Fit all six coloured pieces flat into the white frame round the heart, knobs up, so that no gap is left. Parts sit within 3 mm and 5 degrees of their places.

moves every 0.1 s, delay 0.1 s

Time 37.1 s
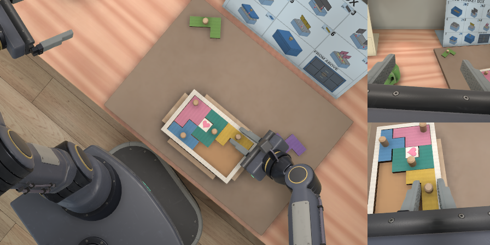C587 R535829256446569548566500575027e559745163 L434776323580539546553490416110e425710243

R497486508500501501500
R494490521500503501500
R491496534500506500500
R487499547500508500500
R485499557501509500500
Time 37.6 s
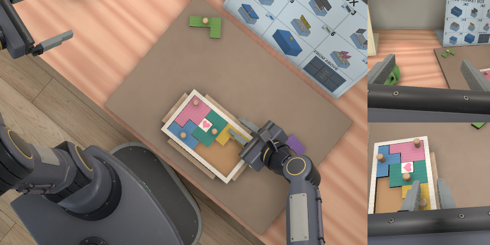C587 R533824267448569550570500572027e556744172 L434776323580539546553490416110e425710243

R484499562501510500500
R484500563501511500500
R484500563500511500500e480511549
R484500563500511500500
R485504563501511500500
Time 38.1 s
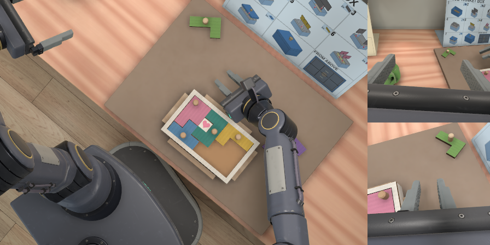C587 R525825299457569559581501558027e547749197 L434777323580539546554490416110e425710243

R485509561501511500500
R487514552501510500500
R489516541501508500500
R493514528
R498509514501503499500
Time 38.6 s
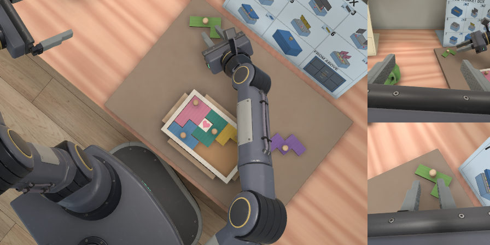C587 R518831326467568565589501545027e534760217 L434777323580539546554490416110e426710243

R500503504
R500501500
hold
hold
R499503502
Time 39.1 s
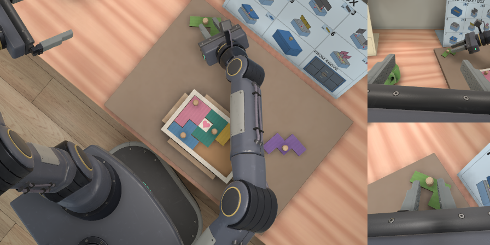C587 R518833329468568566590500543027e533761218 L434777323580539546553490416110e426710243

R497507506
R495512509
R495513510500500500482
R497509507
R498503503
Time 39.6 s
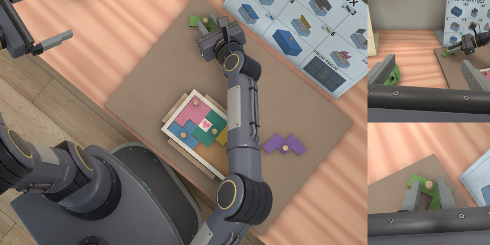C587 R516838333468568566590500543027e530767223 L434777323580539546553490416110e426710243

R500500500500501500500
hold
hold
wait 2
R500494498
R500487497500501500500
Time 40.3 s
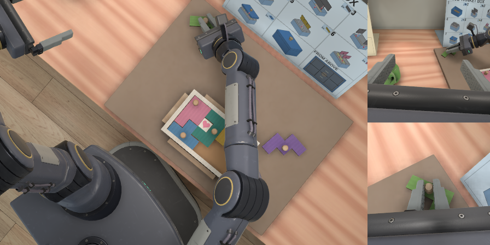C587 R516838334469568566590500543014e530767223 L434777323580539546553490416110e426710243

R501474493501504501500
R502466486502509501500
R504461476504515501500
R505467468505521501500
R508477462506525501500
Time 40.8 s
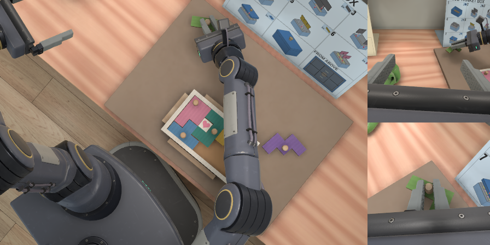C587 R517824327479565573596500528014e528747213 L434777323580539546553490416110e426710243

R508488460505527501500
R509496458505528500500
R508498458505529500500
R509500458504528499500e442476494
R509500457503528499500
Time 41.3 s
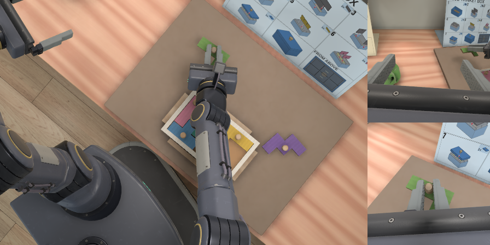C587 R522819307516557580598501480014e508729204 L434777323580539546553490416110e425710243

R509500457502529498500
R509500458501529499500
R508500458500529499500
R508500458499528500500
R508500458499528500500
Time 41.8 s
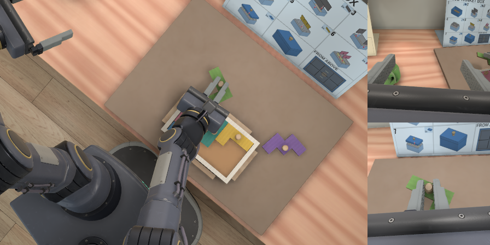C587 R526819285554555564576501435014e479725201 L434777323580539546553490416110e425710243

R508501458498528501500
R507502457497529503500e492499496
R507502458497529504500e500498497
R507501458498529505500
R507502459498528505500
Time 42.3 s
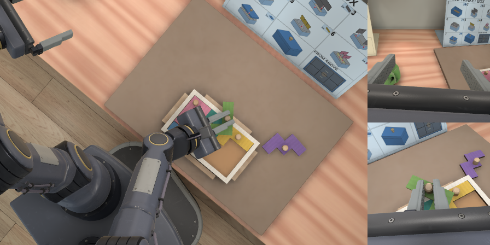C587 R531819263576559528535501406014e476724198 L434777323580539546553490416110e425710243

R506501458499528506500
R506502459499527507500
R506505466500523506500
R505510472500519505500
R503515482500512503500
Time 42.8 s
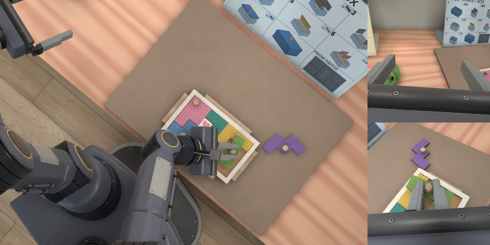C587 R534820245575566495493501400014e481722197 L434776323580539546553490416110e425710243

R502518489500507502500
R501515496
R500509498
R500504499
hold
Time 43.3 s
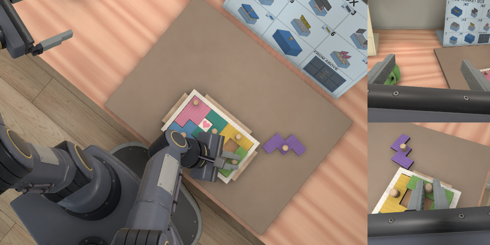C587 R535828239572568486480500402014e482725201 L434777323580539546553490416110e425710243

hold
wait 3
R499500500
R497501501500499500500
R498503501
R499504499
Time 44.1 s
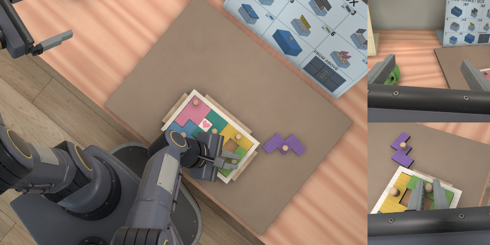C587 R534828240572568486481500402014e481726202 L434777323580539546553490416110e425710243

R500505498
R500504497500500500513
R501502497
hold
hold
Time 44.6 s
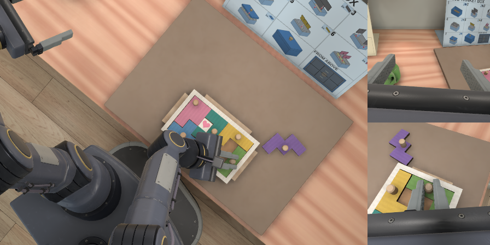C587 R534830239572568486481500402014e481726203 L434777323580539546553490416110e425710243

hold
hold
hold
hold
hold
hold
